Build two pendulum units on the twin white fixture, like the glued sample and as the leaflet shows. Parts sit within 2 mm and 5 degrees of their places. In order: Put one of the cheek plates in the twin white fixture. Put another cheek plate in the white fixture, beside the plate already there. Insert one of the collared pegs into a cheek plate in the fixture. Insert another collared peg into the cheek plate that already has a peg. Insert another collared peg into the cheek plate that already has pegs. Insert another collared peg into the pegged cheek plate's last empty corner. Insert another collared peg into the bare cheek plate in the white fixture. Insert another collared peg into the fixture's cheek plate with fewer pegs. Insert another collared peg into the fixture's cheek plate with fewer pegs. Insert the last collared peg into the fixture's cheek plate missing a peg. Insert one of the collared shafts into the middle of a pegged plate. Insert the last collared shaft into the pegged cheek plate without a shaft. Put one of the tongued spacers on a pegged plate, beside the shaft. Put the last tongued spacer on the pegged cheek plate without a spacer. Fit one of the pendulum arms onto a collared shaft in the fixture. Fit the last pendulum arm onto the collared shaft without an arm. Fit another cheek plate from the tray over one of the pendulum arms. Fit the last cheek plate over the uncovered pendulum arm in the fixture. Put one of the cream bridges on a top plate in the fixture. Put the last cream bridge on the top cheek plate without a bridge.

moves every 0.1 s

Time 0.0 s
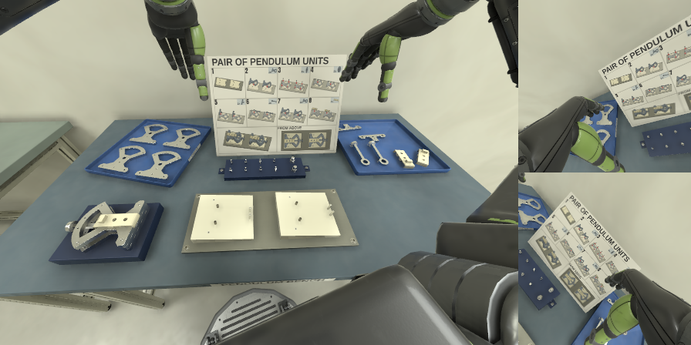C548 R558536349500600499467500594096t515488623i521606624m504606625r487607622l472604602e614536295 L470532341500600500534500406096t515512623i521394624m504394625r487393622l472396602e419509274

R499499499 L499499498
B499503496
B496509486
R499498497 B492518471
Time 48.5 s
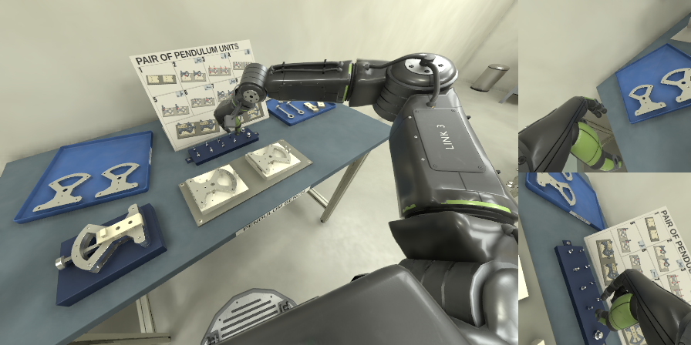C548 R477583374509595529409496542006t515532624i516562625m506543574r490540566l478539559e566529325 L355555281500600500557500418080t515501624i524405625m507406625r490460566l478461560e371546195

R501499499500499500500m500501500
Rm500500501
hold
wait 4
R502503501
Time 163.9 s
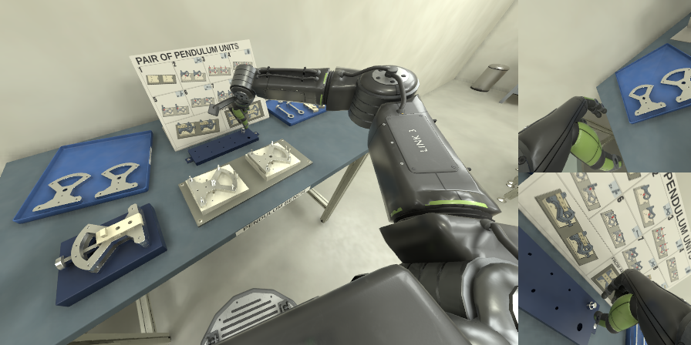C548 R485586392523595521442496581014t515527625i515567626m507543574r490540566l478539560e557534328 L355555281500600500557500418080t515501624i524405625m507406625r490460566l478461560e371546195

R500506499e497499500
R500514499500500499500
R500516499
R501513500
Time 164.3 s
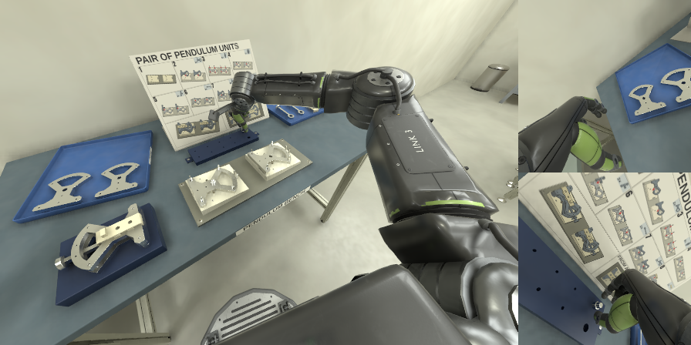C548 R484591391524595521442496581014t515527625i515567626m507543574r490540566l478539560e556535328 L355555281500600500557500418080t515501624i524405625m507406625r490460566l478461560e371546195

R501507500
R502502499
hold
Rt501500500
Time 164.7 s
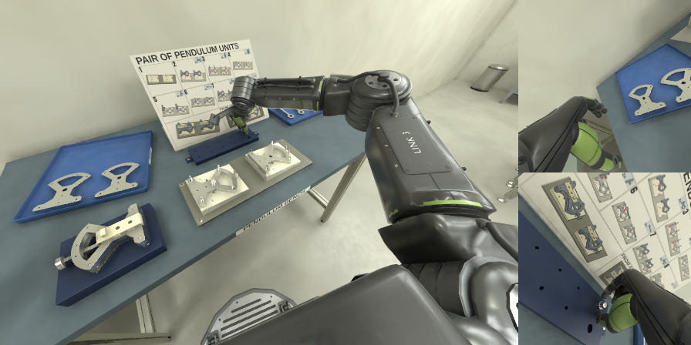C548 R484593391524595521442496581013t514527625i515567626m507543574r490540566l478539560e556536329 L355555281500600500557500418080t515501624i524405625m507406625r490460566l478461560e371546195

Rt501506500i501493500
hold
Rt501506500i501492500
Rt501506500i501493500
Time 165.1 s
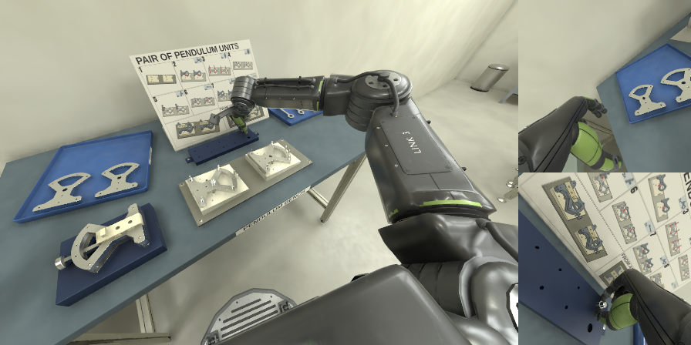C548 R484593391524595521442496581005t514532625i516561626m507543574r490540566l478539560e556536329 L355555281500600500557500418080t515501624i524405625m507406625r490460566l478461560e371546195

Rt501506500i501493500
Rt501505498i500495498
Rt502509497i501491496m500500498r500500497l501501498
Rm500500497
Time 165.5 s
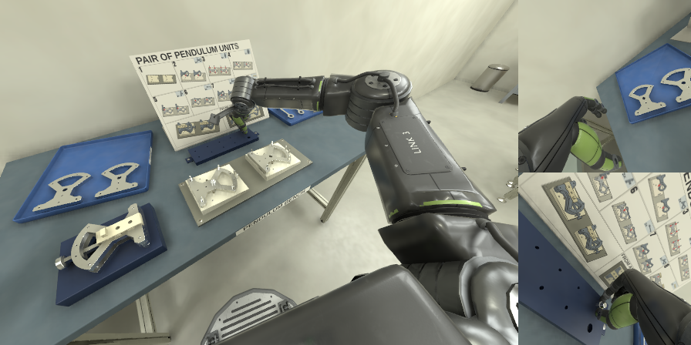C548 R484593391524595521442496581003t514532625i516558626m507543573r490540565l479539559e556536329 L355555281500600500557500418080t515501624i524405625m507406625r490460566l478461560e371546196

Rt502511497i502490497m500500497r500500497l501501497
Rm500500497r500500497
R501500500
Rm500500497r500500497l500500498
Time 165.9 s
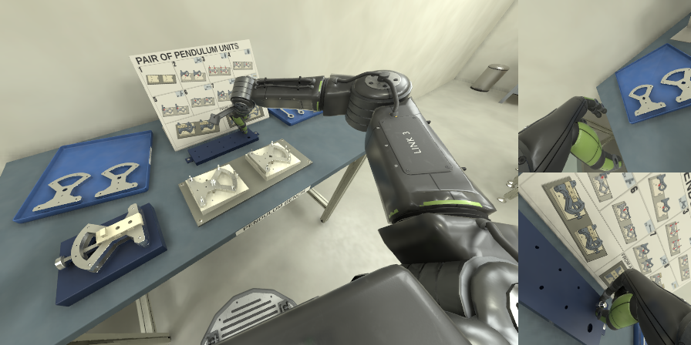C548 R484593392524595521442496581003t514533625i516558626m507543569r490540561l479540556e556536329 L355555281500600500557500418080t515501624i524405625m507406625r490460566l478461560e371546195

hold
Rm500500497r500501498l500500498
R501500500
R500500501m500501498r500501498l500501498
hold
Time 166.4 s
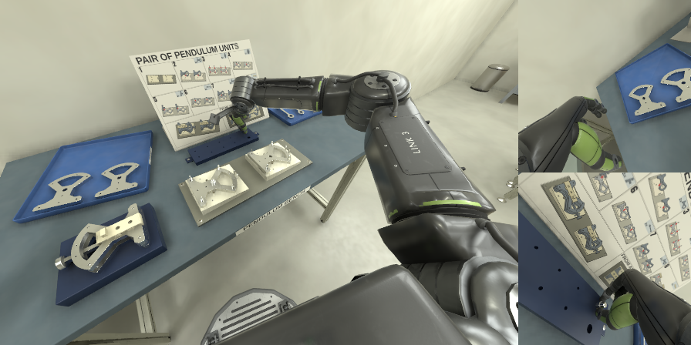C548 R484593392524595521442496581003t514533625i516558626m507544565r490541558l478541553e555536329 L355555281500600500557500418080t515501624i524405625m507406625r490460566l478461560e371546196

hold
Rm500500499r500501499
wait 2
R501497499
R501494499
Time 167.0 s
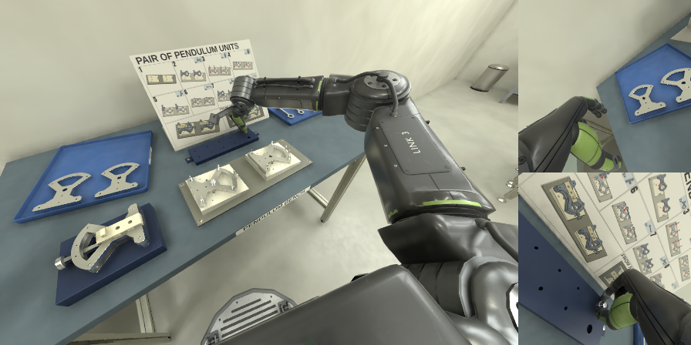C548 R484592392524595521442497581003t515533625i516558626m507544564r490542557l478541552e555536328 L355555281500600500557500418080t515501624i524405625m507406625r490460566l478461560e371546195

R501489500t502509498i501492498
R501487499t501507498i500493498m500500501r500500501l501500501
R500484497m500500502r500500502l501500502
R500483493m500500503r500500502
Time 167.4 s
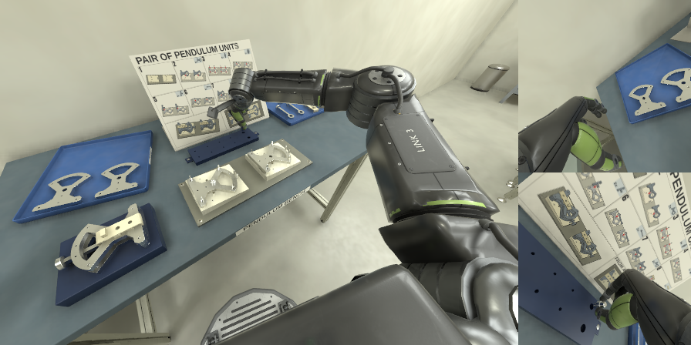C548 R484587391524595521442496581003t515533625i516558626m507544566r490542559l479541553e556534328 L355555281500600500557500418080t515501624i524405625m507406625r490460566l478461560e371546195

R507484483500500501500r500500502
R517488472499500502500e527488494
R528490460498500502500e539488491
R534492450498500502500e546491487
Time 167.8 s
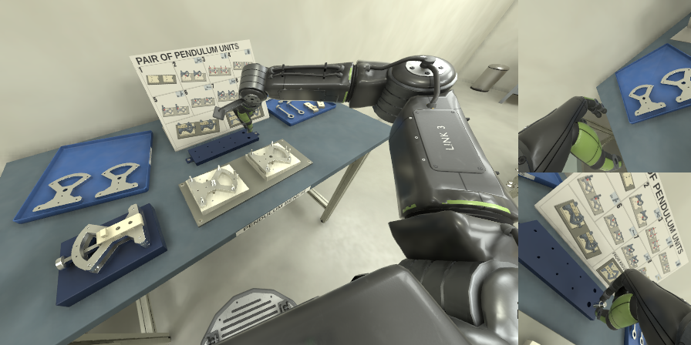C548 R492583377521596520442496581003t515533625i516558626m507544568r490542560l479541554e567530326 L355555281500600500557500418080t515501624i524405625m507406625r490460566l478461560e371546195

R537492446498500502500i501492497e548494484
R537494447497501502500t500508498i501491497e545497482
R532495454497501502500t500509498i502490497m500500499r500500499e538500483
R526499463t500510498m500500498l500500499e530501485
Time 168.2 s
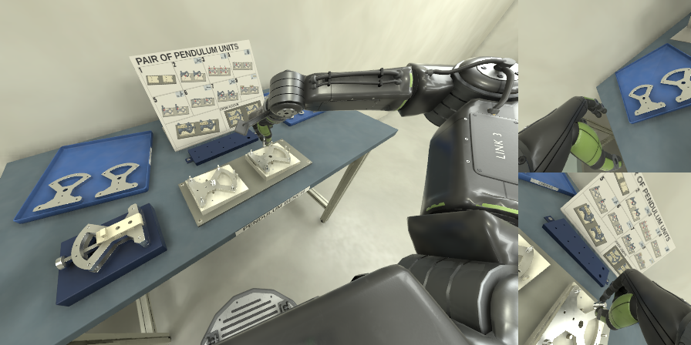C548 R506580357518597518443495582003t515533625i516558626m507544567r490542560l479541554e586528319 L355555281500600500557500418080t515501624i524405625m507406625r490460566l478461560e371546195

R518503477498500501500r499500498
R511507489m500500498l500500499
R505506496t500508497i501491497r500501499
Rt500506498i500492498m500500501
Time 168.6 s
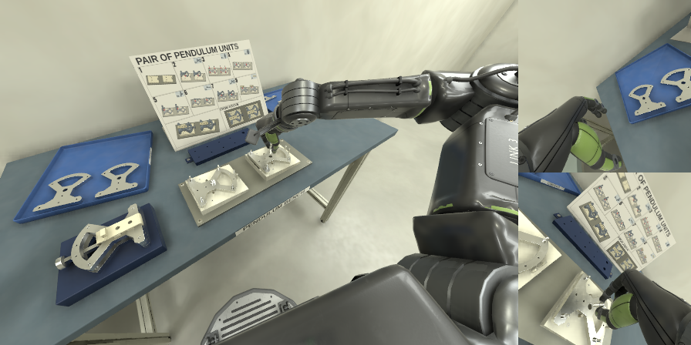C548 R509582352517597517443496582003t514533625i516558626m507545565r490542558l478541553e592530316 L355555281500600500557500418080t515501624i524405625m507406625r490460566l478461560e371546195

Rr500500501l500500501
Rm500499502r500499502
hold
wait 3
R501501499
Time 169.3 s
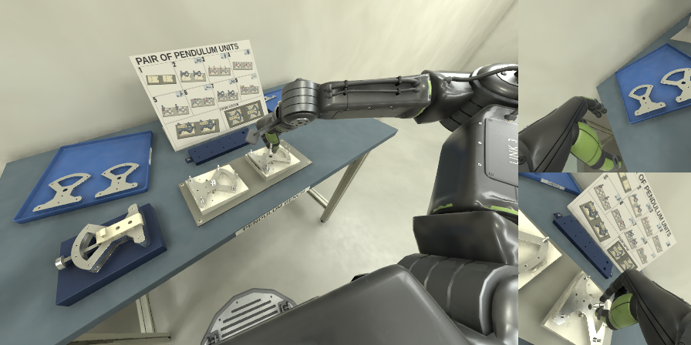C548 R509582352517597516443496582003t514533625i516558627m507543567r490541560l478541554e592530316 L355555281500600500557500418080t515501624i524405625m507406625r490460566l478461560e371546195

R501503499
R501505499
R501505499
R501504499
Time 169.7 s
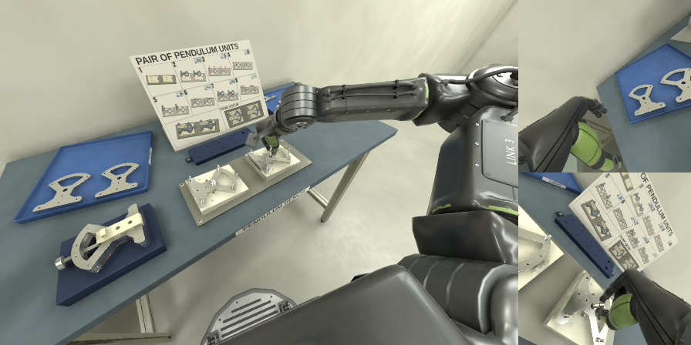C548 R509584352517597516442497582003t514533625i516558627m507543567r490541560l478541554e591531316 L355555281500600500557500418080t515501624i524405625m507406625r490460566l478461560e371546195

R501502500
R501501500
hold
R501500499
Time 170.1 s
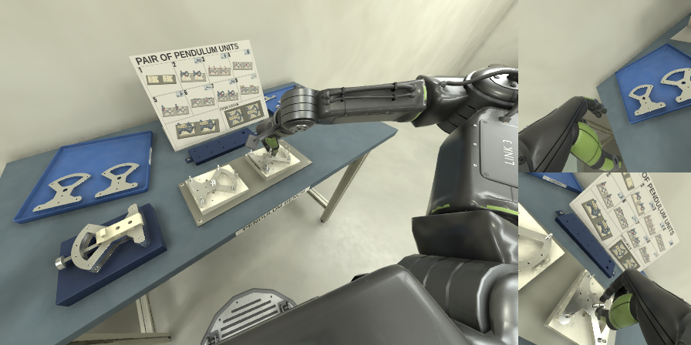C548 R509585351517597516443496582003t514533625i516558627m507543567r490541560l478541554e591531316 L355555281500600500557500418080t515501624i524405625m507406625r490460566l478461560e371546195

R501500500
R501500500
R501500500
R501500499
R501500499
R501501500
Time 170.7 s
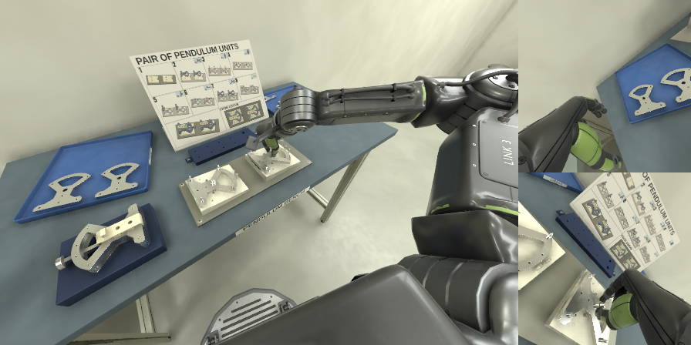C548 R509586351517597516443496582003t514533625i516558627m507543567r490541560l478541554e591531316 L355555281500600500557500418080t515501624i524405625m507406625r490460566l478461560e371546195

R501501500
R501501500
R501501499
R501502499
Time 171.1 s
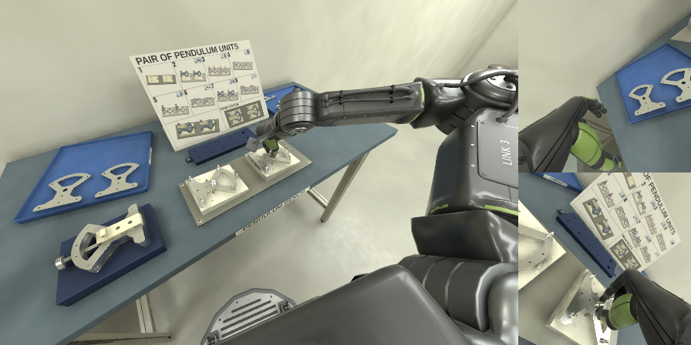C548 R509587351517597516443496582003t514533625i516558627m507543567r490541560l478541554e591532316 L355555281500600500557500418080t515501624i524405625m507406625r490460566l478461560e371546195

R501502499
hold
R501500500
hold
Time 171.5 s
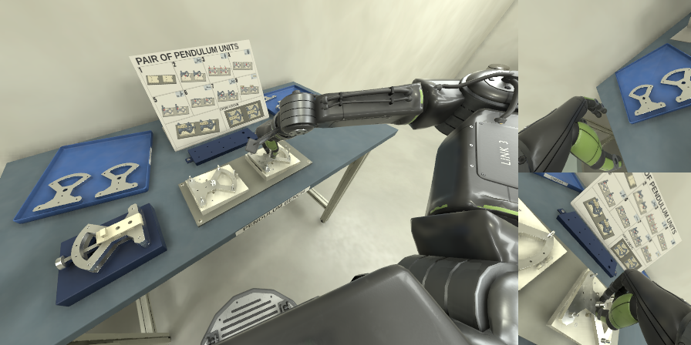C548 R509588351517597516443496582003t514533625i516558627m507543567r490541560l478541554e591532317 L355555281500600500557500418080t515501624i524405625m507406625r490460566l478461560e371546195

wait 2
Rt500503499i501496499
Rt499500500i500499500
Rt500498500i500502500
Rt500496500i499504500
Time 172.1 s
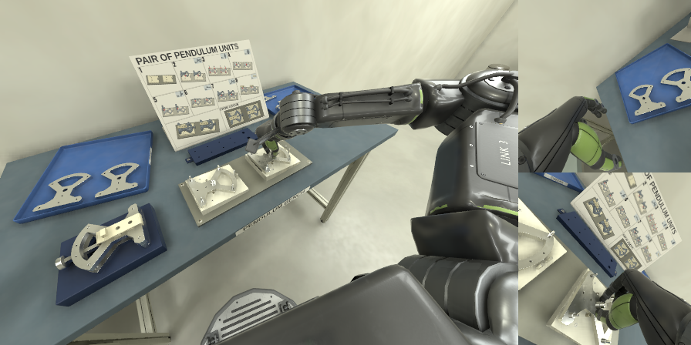C548 R509588351517597516443496582005t514531625i516559627m507544567r490541560l478541554e591532317 L355555281500600500557500418080t515501624i524405625m507406625r490460566l478461560e371546195

Rt501491500i499512499m500500502r500500502l500500501
Rt501493500i500509499m500499503r500499503l500500502
Rt501498500i500505499m499500505r500499504
Ri500500499m499500504r500499503l500500502
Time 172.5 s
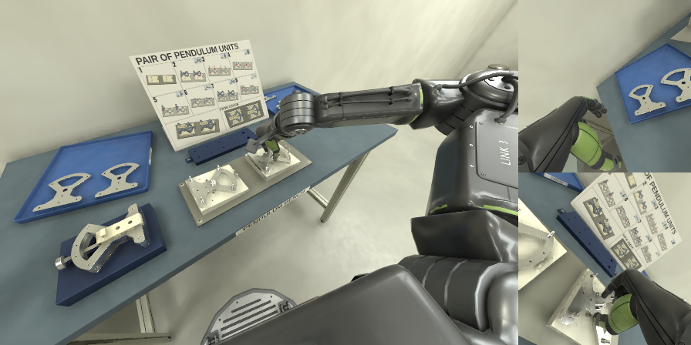C548 R509588351517597516443496582017t515524625i515569626m507543571r490540563l478541556e591532317 L355555281500600500557500418080t515501624i524405625m507406625r490460566l478461560e371546195

Rt500502500i500499500r500500502
Rm500501502r500500502l500500502
Rl501498503
hold
Rm500500501l501499501
R501497499
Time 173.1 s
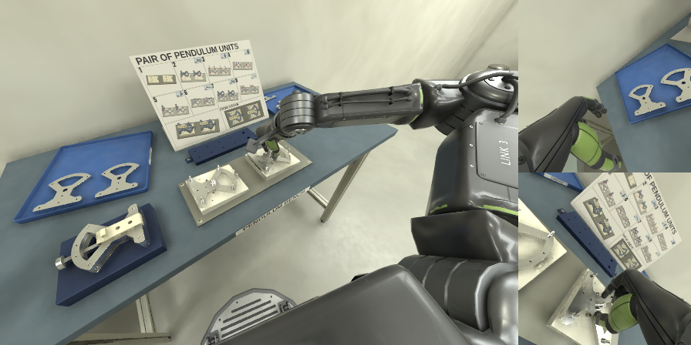C548 R509588351517597516443496582015t515526625i515568626m506544574r490540566l479539560e591532317 L355555281500600500557500418080t515501624i524405625m507406625r490460566l478461560e371546195

R500492498
R499482497
R498472496
R498467497
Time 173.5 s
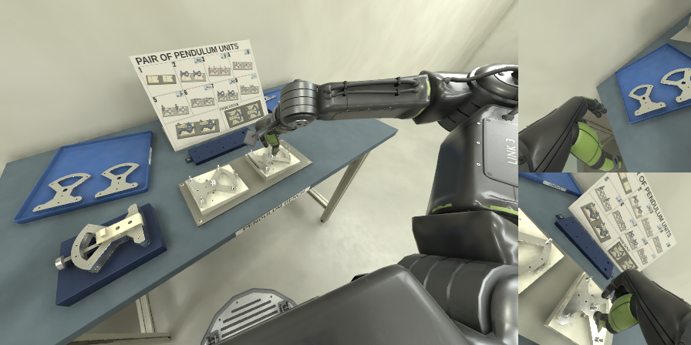C548 R508581350517597516443496582015t515526625i515568626m506544574r490540566l479539559e591529316 L355555281500600500557500418080t515501624i524405625m507406625r490460566l478461560e371546195

R499468498e499484495
R500474499
R501482500
R501490500
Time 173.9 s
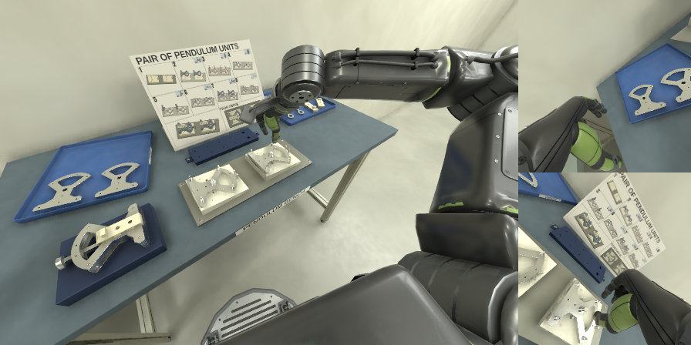C548 R508569350517597516443496582015t515526625i515568626m506544574r490540566l479539559e590524314 L355555281500600500557500418080t515501624i524405625m507406625r490460566l478461560e371546196

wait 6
R501500500
hold
hold
hold
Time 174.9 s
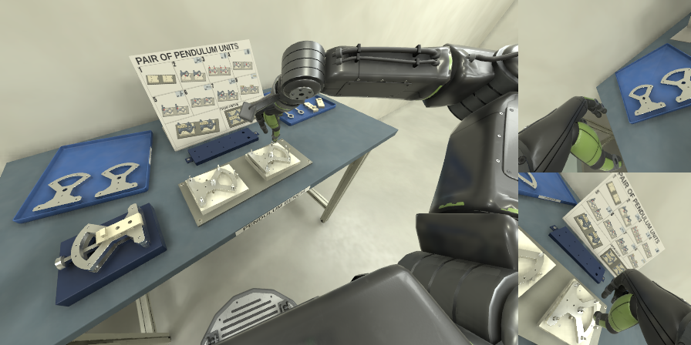C548 R508569350517597516443496582015t515526625i515568626m506544574r490540566l479539559e590524314 L355555281500600500557500418080t515501624i524405625m507406625r490460566l478461560e371546196

B500498502
B501492509
B501482519
B502472530
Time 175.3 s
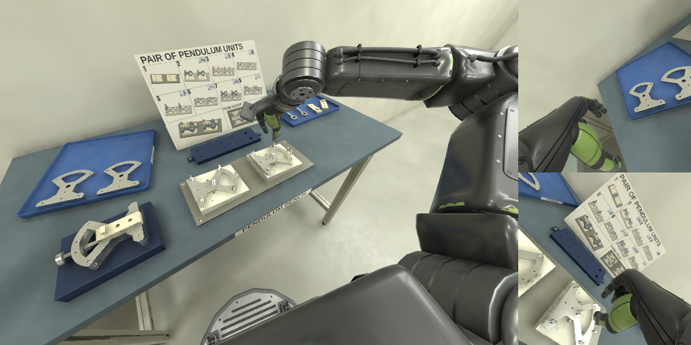C548 R509569350518597517442497582015t515526625i515568626m506544574r490540566l479539559e592524313 L355555281501600500557500418080t515501624i524405625m507406625r490460566l478461560e370546197

B503464539
B505456547
B506449554
B507443561
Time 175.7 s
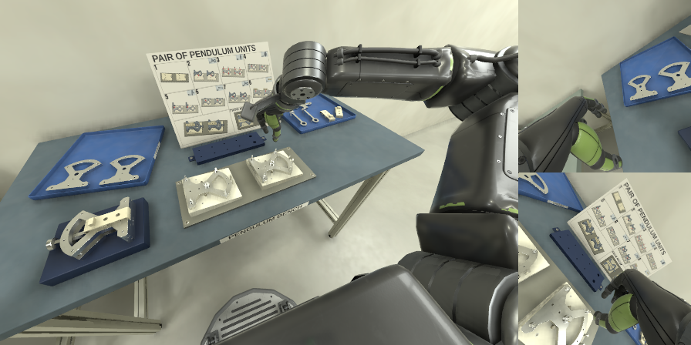C548 R508569350517597516443496582015t515526625i515568626m506544574r490540566l479539559e590524311 L355555281500600501557500418080t515501624i524405625m507406625r490460566l478461560e368546198

B507438567
B508434571
B509432573
B509432574
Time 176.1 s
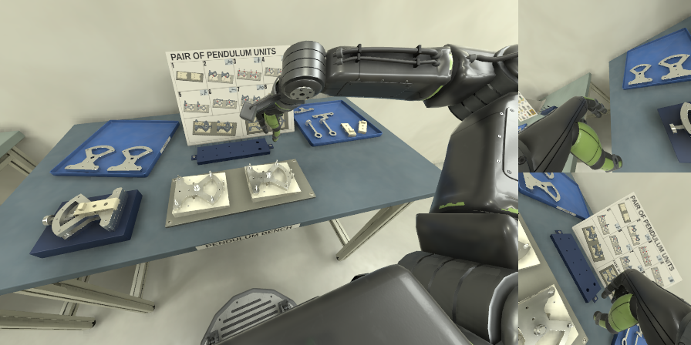C548 R508569350517597517443496582015t515526625i515568626m506544574r490540566l479539559e589524311 L355555281500600501557500418080t515501624i524405625m507406625r490460566l478461560e366546198

B509432574
B508433573
B508436570
B507440565
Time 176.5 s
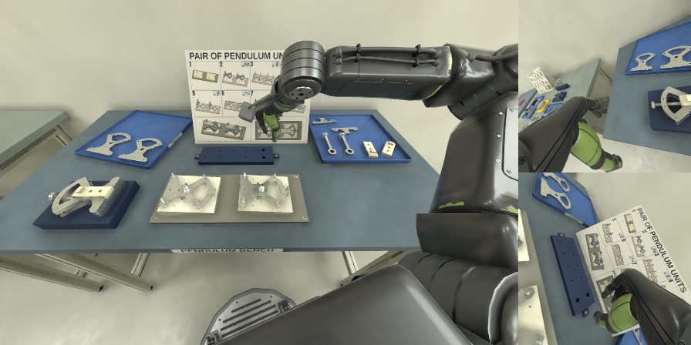C548 R508569350517597516443496582015t515526625i515568626m506544574r490540566l479539559e589524311 L354555281500600501557500418080t515501624i524405625m507406625r490460566l478461560e366546198

B506445559
B505452552
B504459544
B503467535
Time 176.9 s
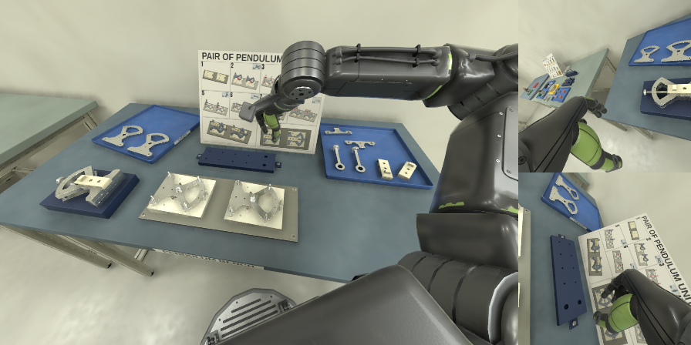C548 R508569350517597516443496582015t515526625i515568626m506544574r490540566l479539559e589524312 L354554281500600500557500418080t515501624i524405625m507406625r490460566l478461560e368546196

R499499499 B502476525
B501486515
B501495506
hold
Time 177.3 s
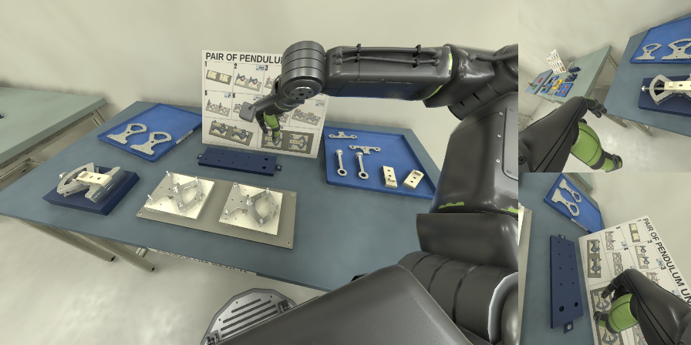C548 R508569350517597516443496582015t515526625i515568626m506544574r490540566l479539559e590524314 L354554281500600500557500418080t515501624i524405625m507406625r490460566l478461560e370546195

hold
hold
hold
hold
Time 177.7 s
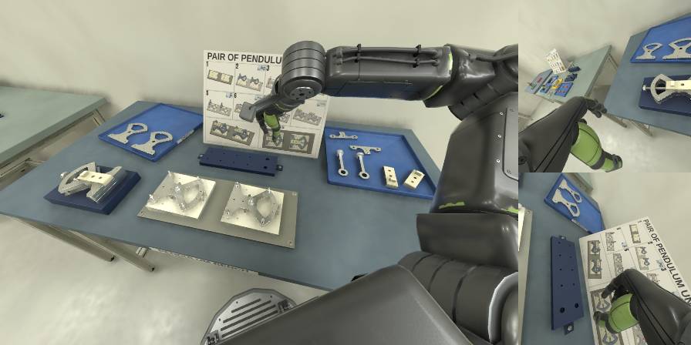C548 R508569350517597516443496582015t515526625i515568626m506544574r490540566l479539559e590524314 L355555281500600500557500418080t515501624i524405625m507406625r490460566l478461560e371546196

R508500498499498500500t500497500i500503500
R515501495499496500500
R528502490498493501500
R541503486496489501500
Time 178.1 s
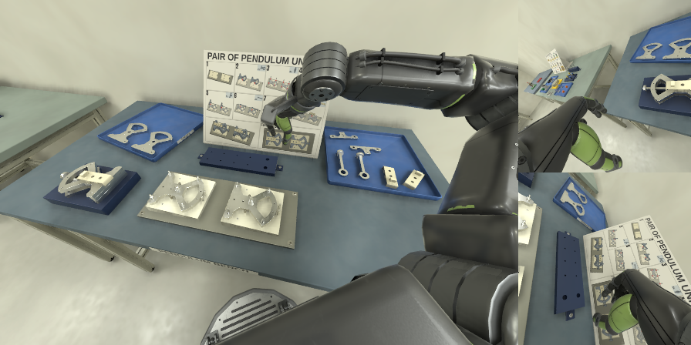C548 R517570347516598515436498577019t515523625i515571626m506544574r490540566l479539559e598527310 L355555281500600500557500418080t515501624i524405625m507406625r490460566l478461560e371546195

R551505486495486501500
R556506487495485501500
R557506492494485501500
R557506498494484501500
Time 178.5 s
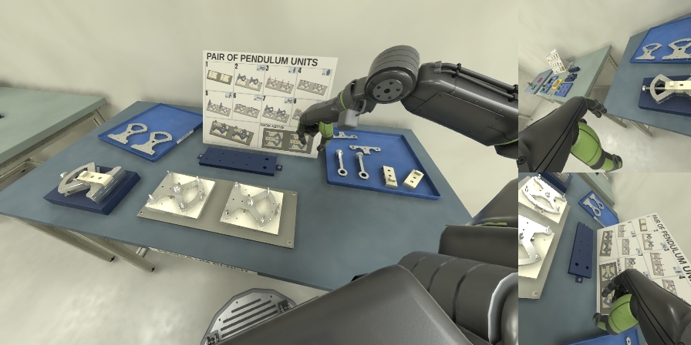C548 R539572343511599511421502561019t515523625i515571626m506544574r490540566l479539559e617541293 L355555281500600501557500418080t515501624i524405625m507406625r490460566l478461560e370546196

R557506504495484501500
R557506510495484501500
R556506517496484502500
R554506522496484502500
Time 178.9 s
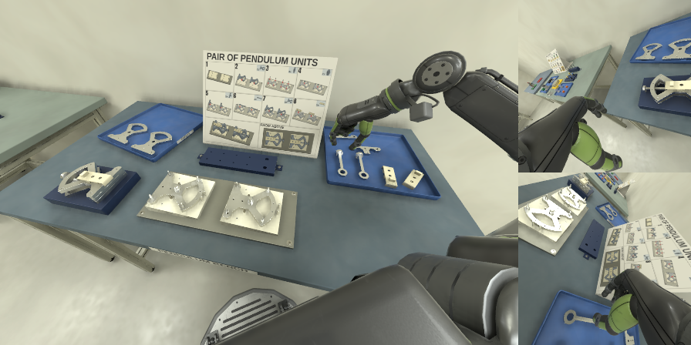C548 R564575348505600506409502540019t515523625i515571626m506544574r490540566l479539559e624550281 L355555281500600501557500418080t515501624i524405625m507406625r490460566l478461560e370546196

R552506527496485501500
R549506532497486501500
R546505534497487501500
R543505534498487501500e482483532
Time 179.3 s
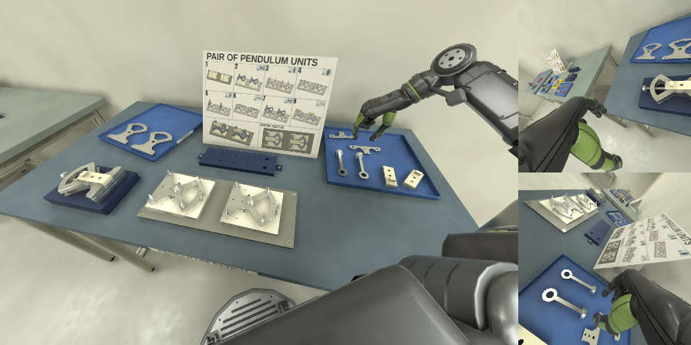C548 R584578361501600501402501521019t515523625i515571626m506544574r490540566l479539559e621547287 L355555281500600500557500418080t515501624i524405625m507406625r490460566l478461560e370546196

R536509530498489501500
R528511523499492501500
R516513513
R507511505500498499500
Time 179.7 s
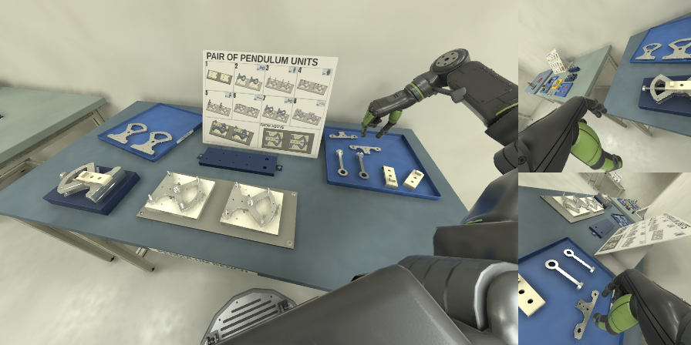C548 R594583369499600500401499511019t515523625i515571626m506544574r490540566l479539559e614543298 L355555281500600500557500418080t515501624i524405625m507406625r490460566l478461560e370546195

R502506501
hold
hold
hold
hold
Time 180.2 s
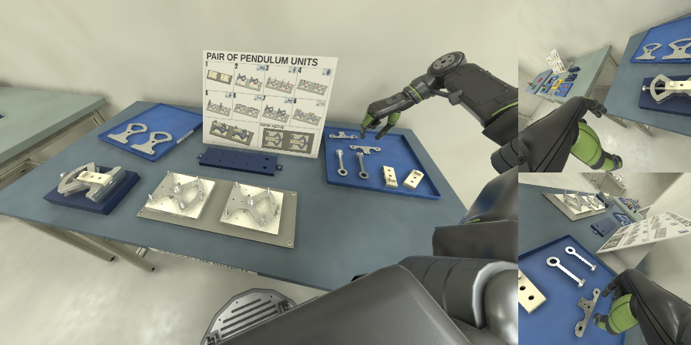C548 R594584370500600500400500510019t515523625i515571626m506544574r490540566l479539559e614543298 L355555281500600500557500418080t515501624i524405625m507406625r490460566l478461560e370546195

hold
R499498500
hold
hold
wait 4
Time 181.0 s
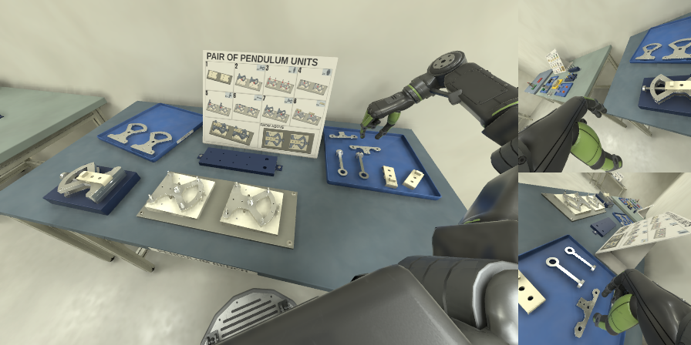C548 R594584370500600500401500510019t515523625i515571626m506544574r490540566l479539559e614543299 L355555281500600500557500418080t515501624i524405625m507406625r490460566l478461560e370546195

R499505496
R499511492500501500500
R500519488
R500524487501502501500
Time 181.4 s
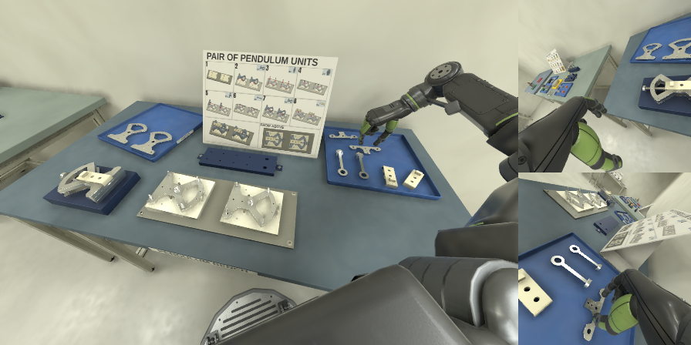C548 R594590366500600500401500511019t515523625i515571626m506544574r490540566l479539559e616545295 L355555281500600500557500418080t515501624i524405625m507406625r490460566l478461560e370546195

R500521490
R500513495
R499506499
hold
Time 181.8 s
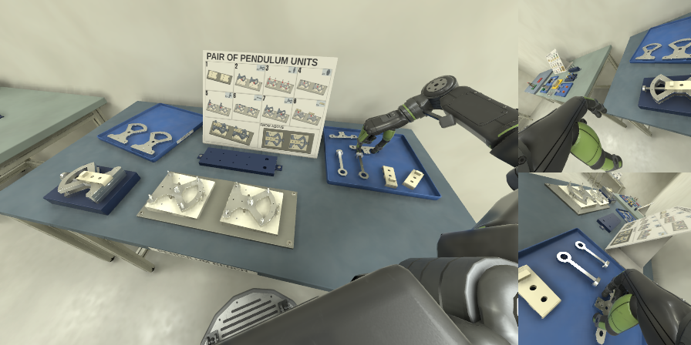C548 R594595365499600501401499512020t515522625i515571626m506544575r490540566l479539559e619547292 L355555281500600500557500418080t515501624i524405625m507406625r490460566l478461560e370546196

R500500500
hold
Rt500507500i500494500
hold
Rt500508499i500494499
Rt500509499i500494500
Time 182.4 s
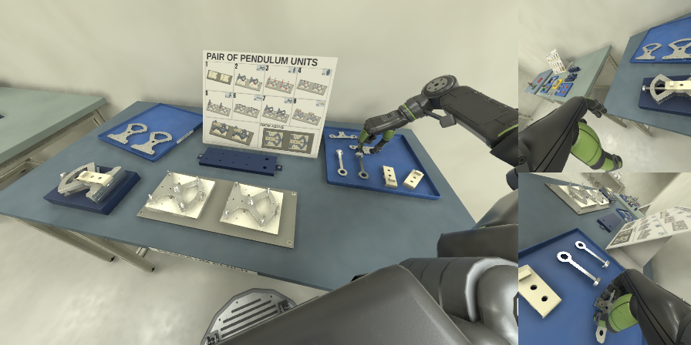C548 R594595365500600501401500512013t515526625i516565626m506544574r490540566l479539559e619547292 L355555281500600500557500418080t515501624i524405625m507406625r490460566l478461560e370546196

Ri500495500
Rt500505500i500497500
Rt500502499i500497499
Rt501507498i501492498m500500499r500500499l500500499
Rt501512496i502487496m500500497r500500497l500500497
Rt501515495i502485495
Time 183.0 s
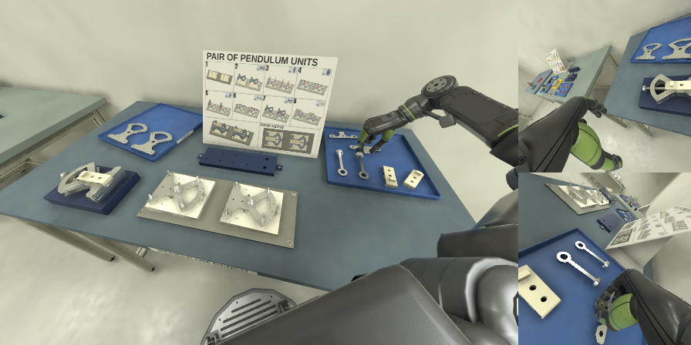C548 R594595365499600501401499512007t515531624i516561626m506544573r490540565l479539558e619547292 L355555281500600500557500418080t515501624i524405625m507406625r490460566l478461560e370546196

Rm500500497r500500497l501500497
Ri502485495m500500497r500500497
Rm500500497r500500497l501501498
Rm500500497r500500497l500500498
hold
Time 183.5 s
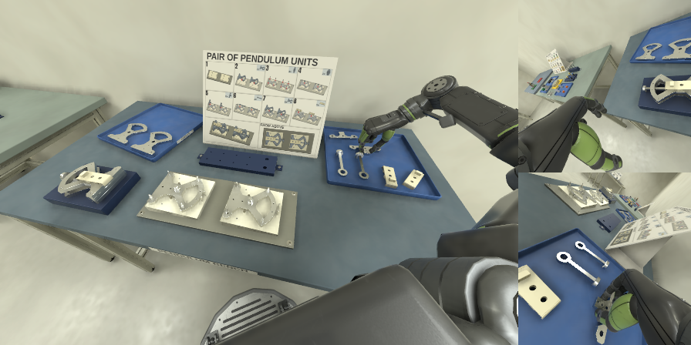C548 R594595365499600501401499512006t515531624i515561625m506544568r491540560l479540554e619547292 L355555281500600500557500418080t515501624i524405625m507406625r490460566l478461560e370546196

R500499500t501514496m500500497r500501497l500500498
R500493500
R500487500m500500497l500501498
R500485500m500500497r499501499
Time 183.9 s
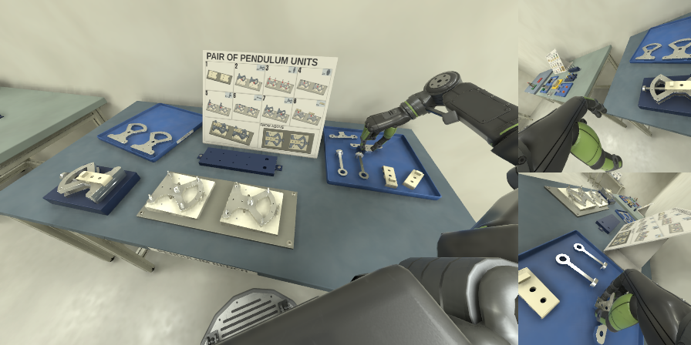C548 R594592364499600500401499512006t515531624i515561625m506544565r491541557l479540552e619547292 L355555281500600500557500418080t515501624i524405625m507406625r490460566l478461560e370546195

R500486499
R499491500
Rm500501499r500501499l500501500
hold
R500499499
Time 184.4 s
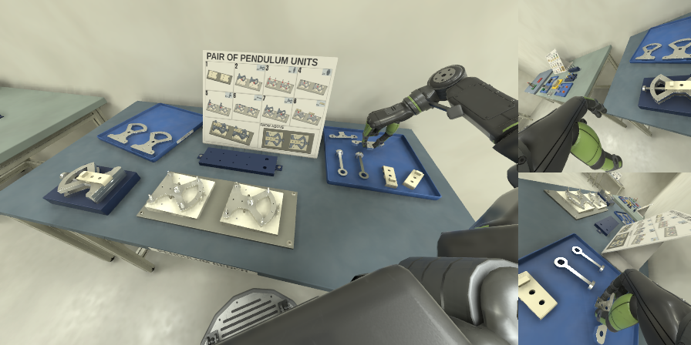C548 R594590365499600501401499512007t515531624i515561625m507545563r490542556l478541551e618546292 L355555281500600500557500418080t515501624i524405625m507406625r490460566l478461560e370546195

R500498499
R500492499
R498485499
R491481496500497500500
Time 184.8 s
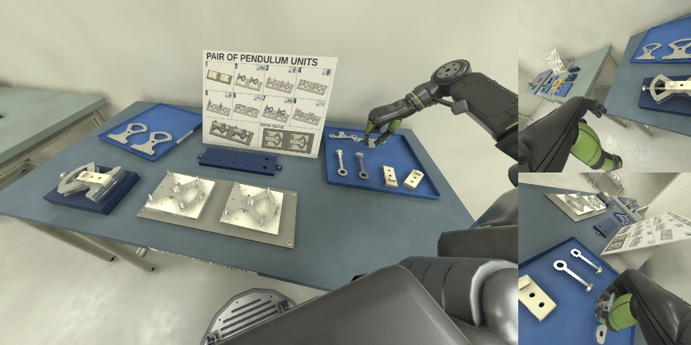C548 R593586364499600501401499512007t515531624i515561625m507545563r490542556l478541551e618546292 L355555281500600500557500418080t515501624i524405625m507406625r490460566l478461560e370546195

R481481491500494500500
R467487484500491500500
R456492479500487501500
R451496476499485501500e499497500
